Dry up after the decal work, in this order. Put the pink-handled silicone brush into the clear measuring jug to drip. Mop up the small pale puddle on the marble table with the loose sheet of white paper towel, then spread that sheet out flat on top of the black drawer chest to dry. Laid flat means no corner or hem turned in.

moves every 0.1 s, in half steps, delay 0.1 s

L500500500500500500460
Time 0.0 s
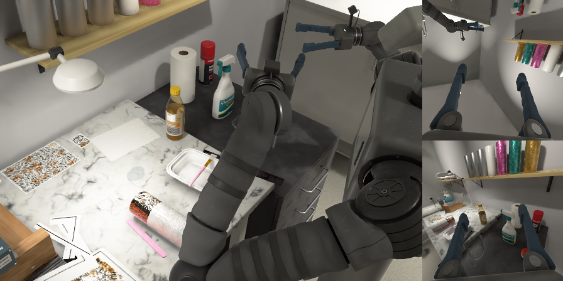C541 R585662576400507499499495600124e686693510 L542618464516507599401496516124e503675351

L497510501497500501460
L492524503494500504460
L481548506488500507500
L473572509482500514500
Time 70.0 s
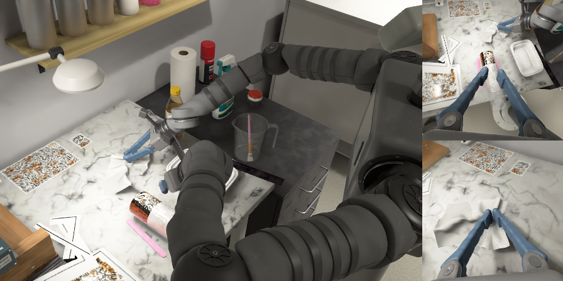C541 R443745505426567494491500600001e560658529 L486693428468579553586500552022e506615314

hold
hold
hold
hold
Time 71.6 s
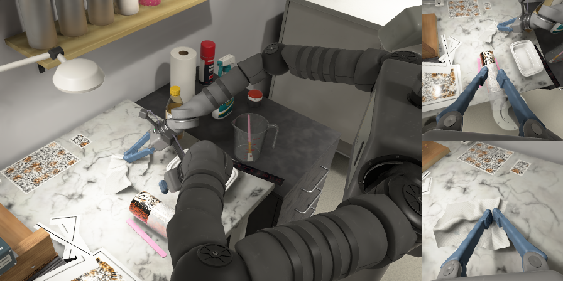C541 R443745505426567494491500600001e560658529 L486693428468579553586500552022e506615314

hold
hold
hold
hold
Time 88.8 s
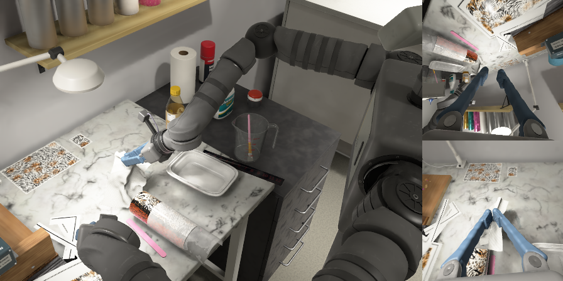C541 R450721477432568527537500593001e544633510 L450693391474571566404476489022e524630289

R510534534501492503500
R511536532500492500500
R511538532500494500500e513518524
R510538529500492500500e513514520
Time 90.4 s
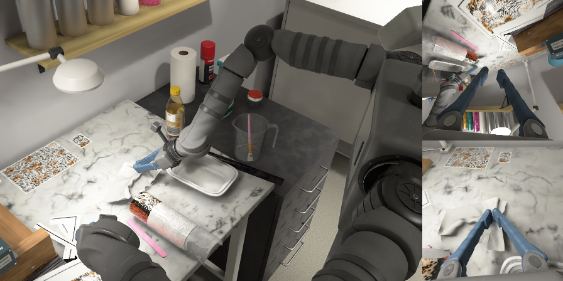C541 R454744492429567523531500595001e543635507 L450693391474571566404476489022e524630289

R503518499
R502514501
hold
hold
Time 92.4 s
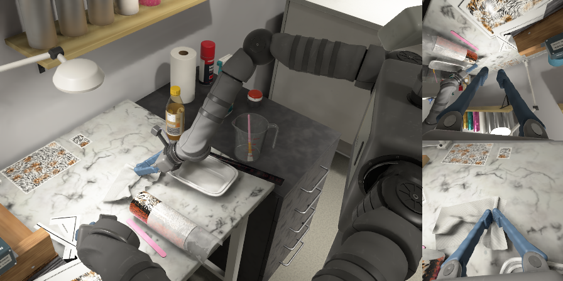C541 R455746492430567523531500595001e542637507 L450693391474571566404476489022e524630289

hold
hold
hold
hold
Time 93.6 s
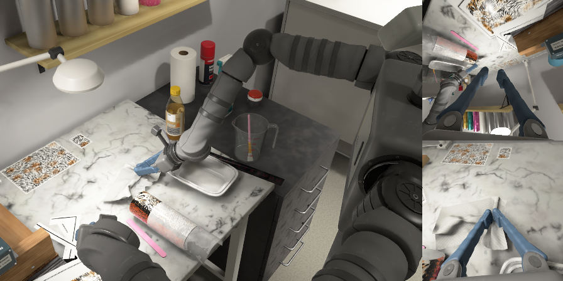C541 R455746492430567523531500595001e542637507 L450693391474571566404476489022e524630289

hold
hold
hold
hold
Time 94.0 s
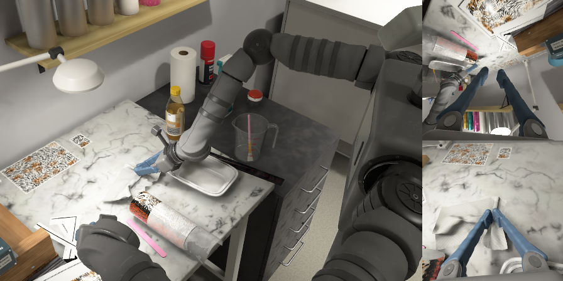C541 R455746492430567523531500595001e542637507 L450693391474571566404476489022e524630289

hold
hold
hold
hold
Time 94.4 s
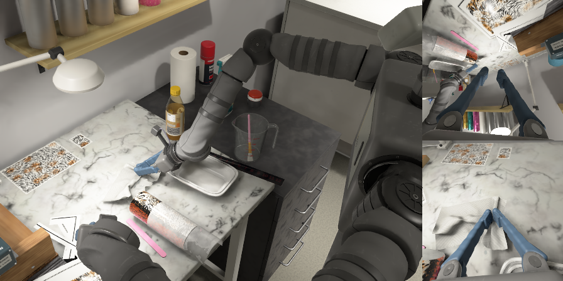C541 R455746492430567523531500595001e542637507 L450693391474571566404476489022e524630289

hold
hold
hold
hold
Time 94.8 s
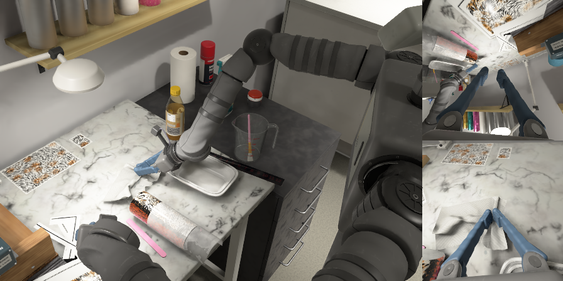C541 R455746492430567523531500595001e542637507 L450693391474571566404476489022e524630289

hold
hold
hold
hold
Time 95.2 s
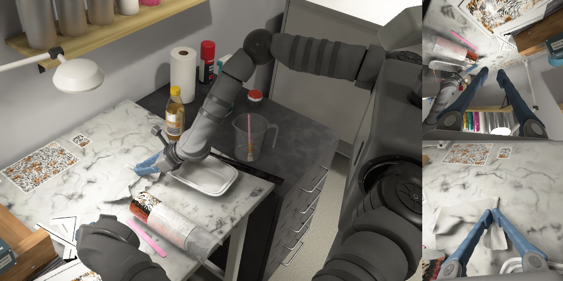C541 R455746492430567523531500595001e542637507 L450693391474571566404476489022e524630289

hold
hold
hold
hold
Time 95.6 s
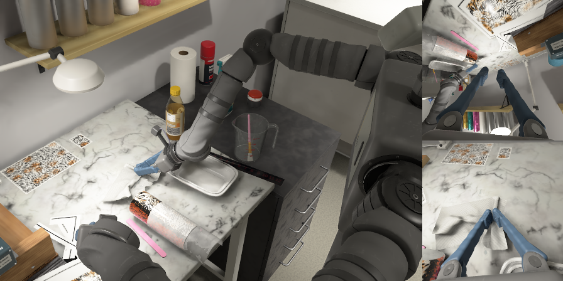C541 R455746492430567523531500595001e542637507 L450693391474571566404476489022e524630289

hold
hold
hold
hold
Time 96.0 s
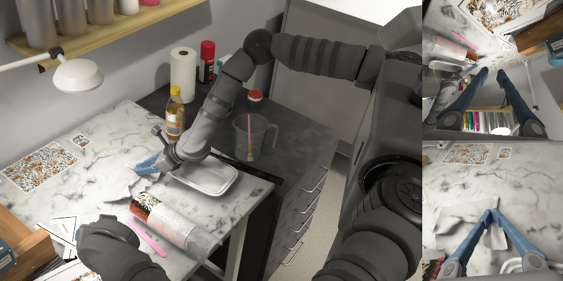C541 R455746492430567523531500595001e542637507 L450693391474571566404476489022e524630289

hold
hold
hold
hold
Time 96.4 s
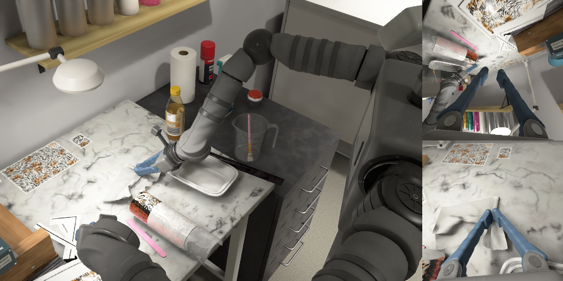C541 R455746492430567523531500595001e542637507 L450693391474571566404476489022e524630289

hold
hold
hold
hold
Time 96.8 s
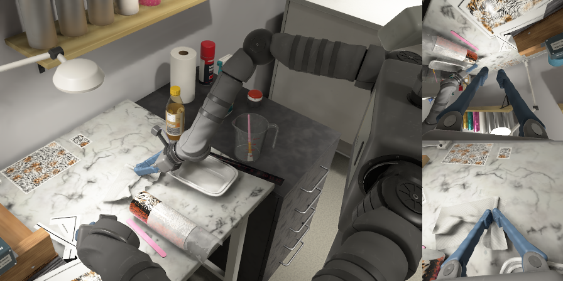C541 R455746492430567523531500595001e542637507 L450693391474571566404476489022e524630289

hold
hold
hold
hold
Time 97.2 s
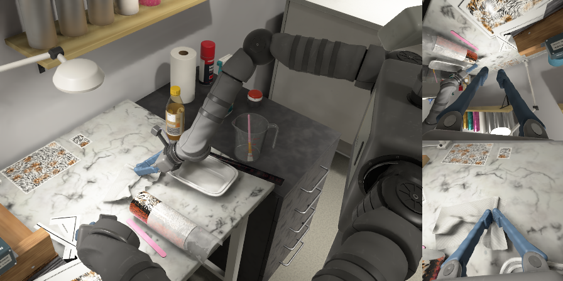C541 R455746492430567523531500595001e542637507 L450693391474571566404476489022e524630289

hold
hold
hold
hold
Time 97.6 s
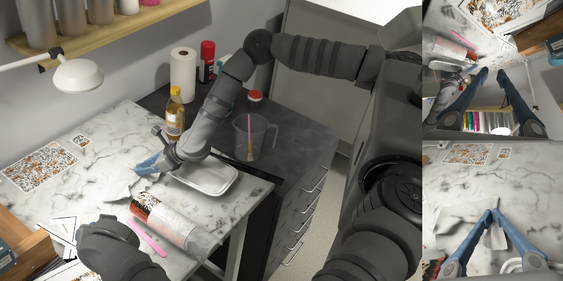C541 R455746492430567523531500595001e542637507 L450693391474571566404476489022e524630289

hold
hold
hold
hold
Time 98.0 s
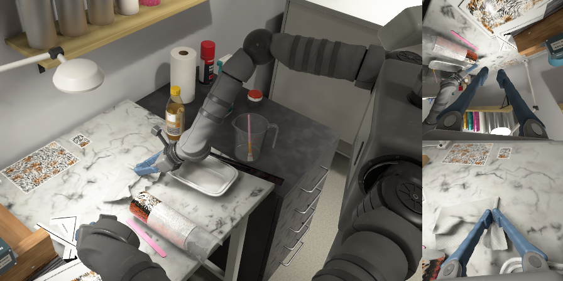C541 R455746492430567523531500595001e542637507 L450693391474571566404476489022e524630289

hold
hold
hold
hold
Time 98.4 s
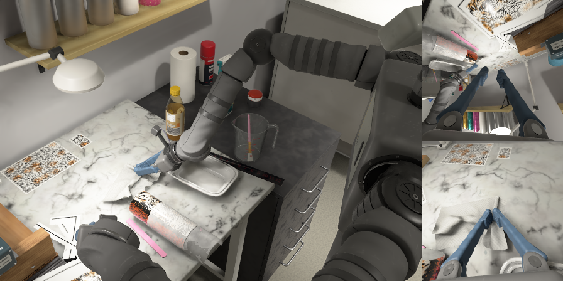C541 R455746492430567523531500595001e542637507 L450693391474571566404476489022e524630289

hold
hold
hold
hold
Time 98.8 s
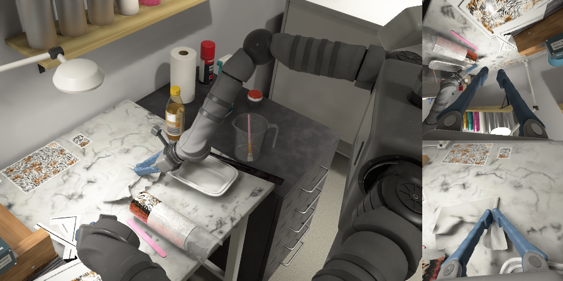C541 R455746492430567523531500595001e542637507 L450693391474571566404476489022e524630289

hold
hold
hold
hold
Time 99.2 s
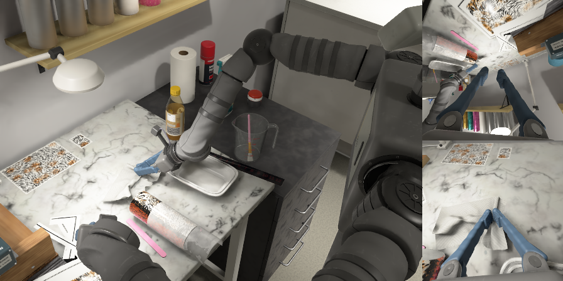C541 R455746492430567523531500595001e542637507 L450693391474571566404476489022e524630289

hold
hold
hold
hold
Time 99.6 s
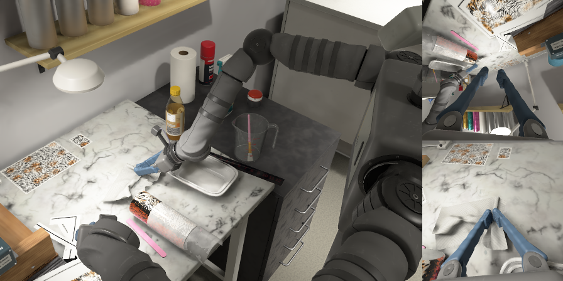C541 R455746492430567523531500595001e542637507 L450693391474571566404476489022e524630289

hold
hold
hold
hold
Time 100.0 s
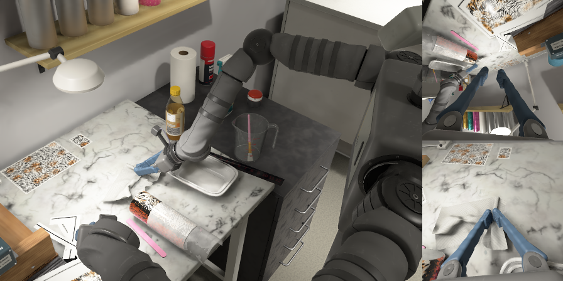C541 R455746492430567523531500595001e542637507 L450693391474571566404476489022e524630289

hold
hold
hold
hold
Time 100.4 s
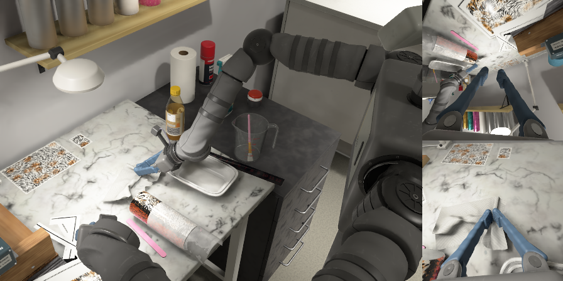C541 R455746492430567523531500595001e542637507 L450693391474571566404476489022e524630289

hold
hold
hold
hold
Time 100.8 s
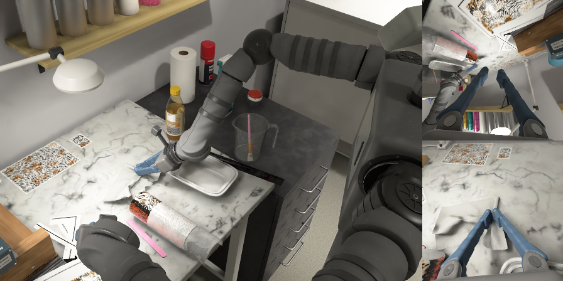C541 R455746492430567523531500595001e542637507 L450693391474571566404476489022e524630289

hold
hold
hold
hold
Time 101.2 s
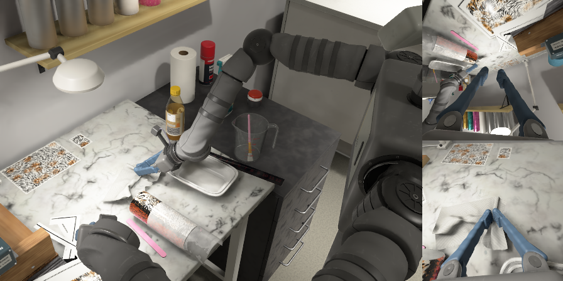C541 R455746492430567523531500595001e542637507 L450693391474571566404476489022e524630289

hold
hold
hold
hold
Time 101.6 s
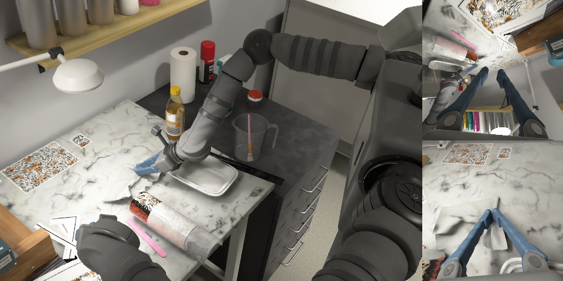C541 R455746492430567523531500595001e542637507 L450693391474571566404476489022e524630289

hold
hold
hold
hold
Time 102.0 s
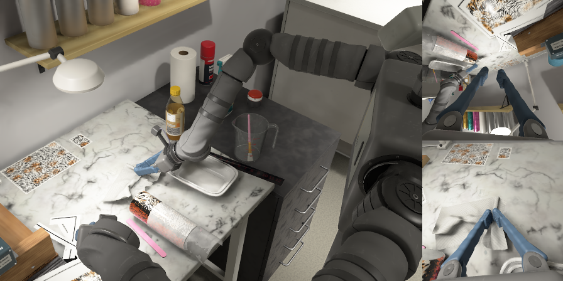C541 R455746492430567523531500595001e542637507 L450693391474571566404476489022e524630289

hold
hold
hold
hold
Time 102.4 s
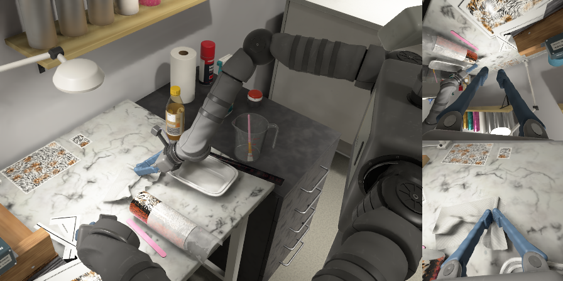C541 R455746492430567523531500595001e542637507 L450693391474571566404476489022e524630289

hold
R500496500
R498492499
R498484499
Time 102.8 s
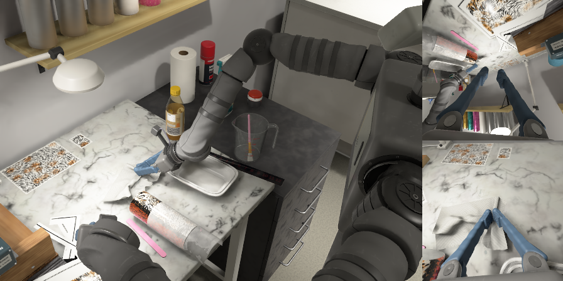C541 R455746492430567523531500595001e542637507 L450693391474571566404476489022e524630289

R497478496e503488508
R498472495e506490516
R497466492e509492522
R496460485500502500500e509492522
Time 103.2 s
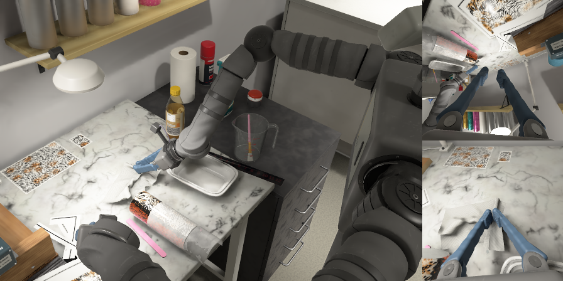C541 R454742491430567523531500595001e543634509 L450693391475571566404476489022e524630289

R494456481e509492518
R491456478500502500500e506492514
R492456476500502500500e503486504
R493456474500504500500
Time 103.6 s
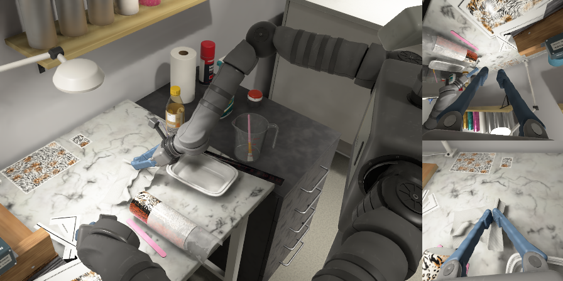C541 R453736488430567524532500595001e544633511 L450693391475571566404476489022e524630289

R491456473
R489456472498504499500
R488458470
R487460467499504497500
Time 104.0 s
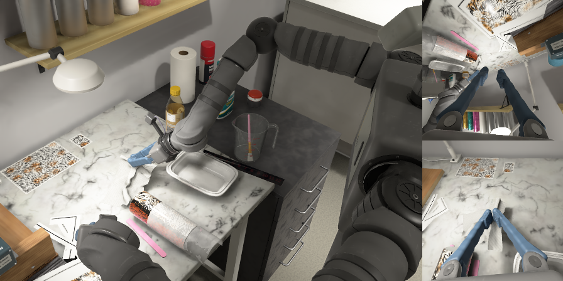C541 R452728484430567525534500594001e544630510 L450693391475571566404476489022e524630289

R487460467
R485462466501504498500
R484464464500504500500
R484466464500504500500e489478463
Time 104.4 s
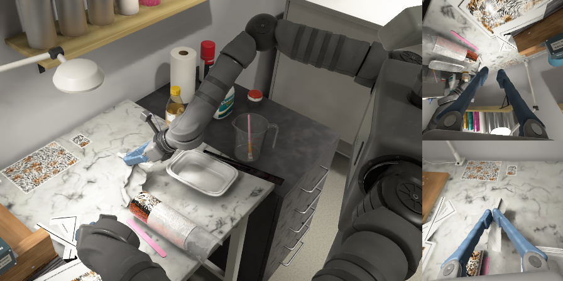C541 R449721478432568526536500593001e542625504 L450693391474571566404476489022e524630289

R483468463500504500500
R483470463501504498500
R483472463499504497500
R484476465498506499500
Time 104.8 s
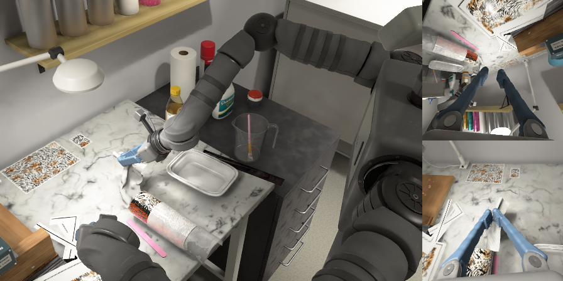C541 R447717473433568528538500592001e541622500 L450693391474571566404476489022e524630289

R486480469
R490486475500504500500
R491488482
R495492488
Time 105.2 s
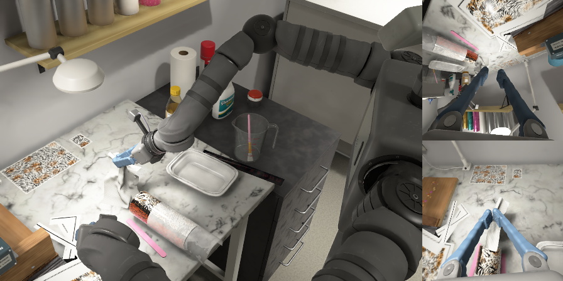C541 R445714468434569529540500592001e539622495 L450693391474571566404476489022e524630289

hold
hold
hold
hold
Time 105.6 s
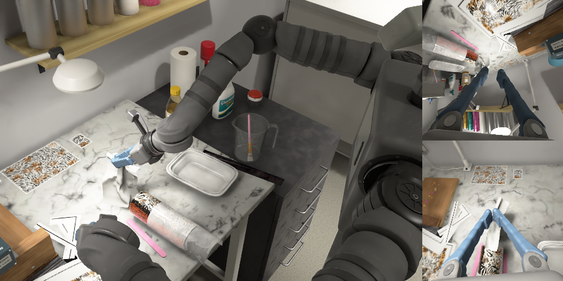C541 R444713467434569530541500591001e539621494 L450693391474571566404476489022e524630289

hold
hold
hold
hold
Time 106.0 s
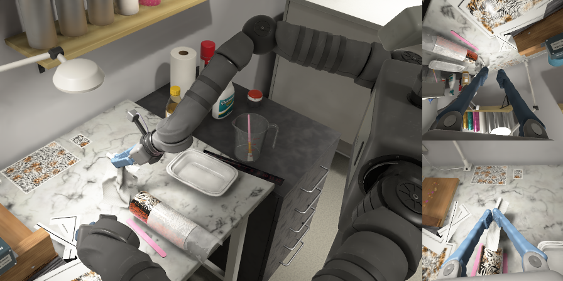C541 R444713467434569529541500591001e539621494 L450693391474571566404476489022e524630289

hold
R500498500
R498494499
R496488500500498500500
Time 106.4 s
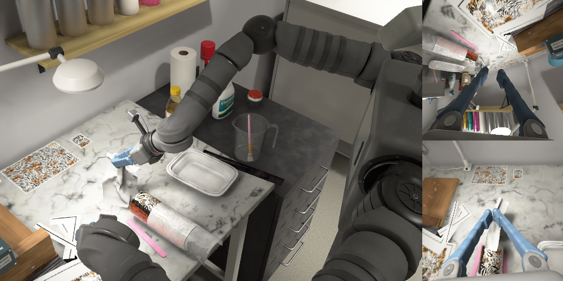C541 R444713467434569529541500591001e539621494 L450693391474571566404476489022e524630289

R494482499
R493476501500496500500
R494472499
R493472501500496500500
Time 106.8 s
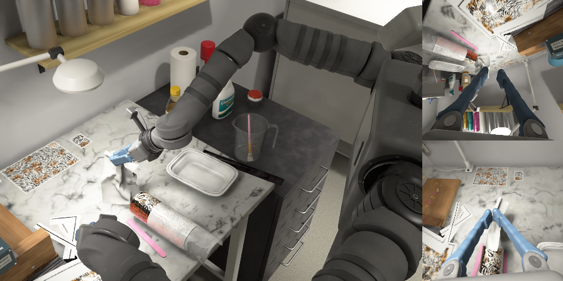C541 R443710466433569529539500592001e539620494 L450693391474571566404476489022e524630289

R495472502500496500500
R496472505500490500500
R497472505500484500500
R498472508500480500500
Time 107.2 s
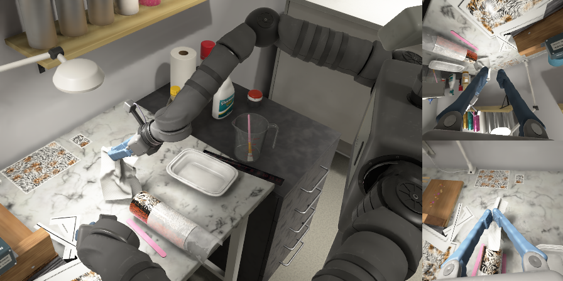C541 R442705467432569526536500593001e540617496 L450693391475571566404476489022e524630289

R501472512500478500500
R503474512500478500500e520476541
R505476513500476500500
R508478515500474500500
